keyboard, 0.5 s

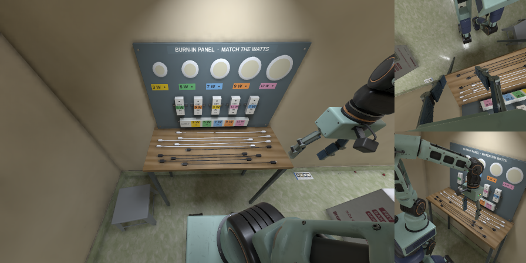R 380 381 256, 1 100 6, -100 0 7, 86. Base. Camera 683, 0 72 69, 100 0 0

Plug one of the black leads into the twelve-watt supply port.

> a47 f49 w81 i8 e11 l1 x15
